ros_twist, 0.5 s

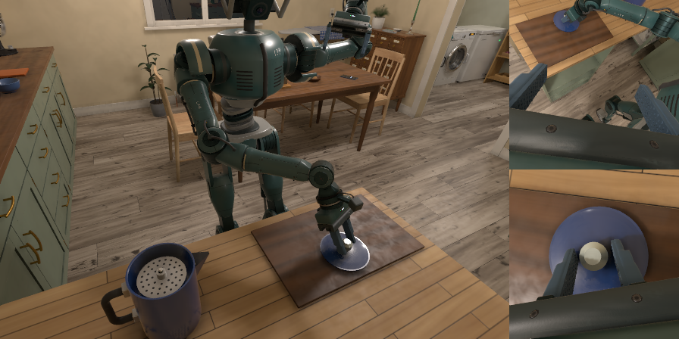R 651 -7 44, 49 18 -85, 34 -94 -1, 43. L 254 230 445, 49 -56 -67, -70 -71 9, 110. Base. Camera 991 -479 637, -73 39 -57, 46 89 3

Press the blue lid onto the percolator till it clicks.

right_twist: {linear: {x: 0.000, y: 0.000, z: -0.001}, angular: {x: 0.00, y: 0.00, z: 0.00}}
right_gripper: {position: 0.000}
left_twist: {linear: {x: 0.000, y: 0.000, z: 0.000}, angular: {x: 0.00, y: 0.00, z: 0.00}}
left_gripper: {position: 0.110}
cmd_vel: {linear: {x: 0.000, y: 0.000}, angular: {z: 0.000}}
